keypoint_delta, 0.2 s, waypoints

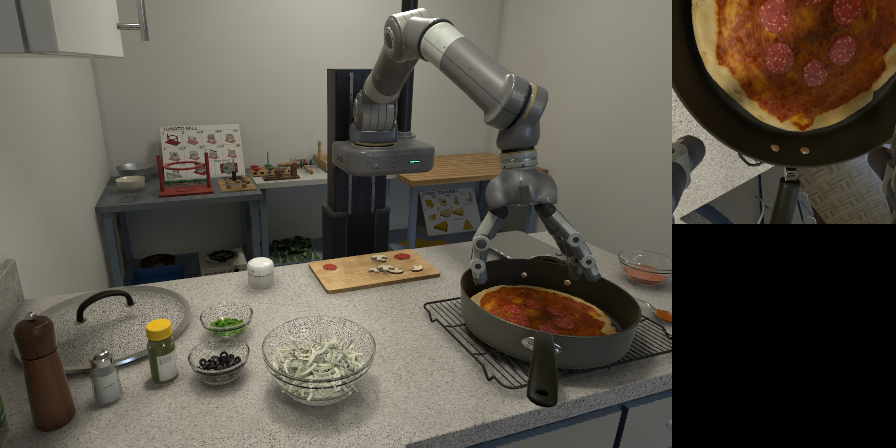R 330 338 739, 12 97 -19, 96 -17 -24, 132, tips 0 -76 179, 30 95 178, 0 79 180, -30 98 175. Base. Camera 1415, 0 33 94, 100 0 0

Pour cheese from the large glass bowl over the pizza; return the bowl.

R500500500481503505520496495t500484497i500501498m500509499r500493503 B500500500
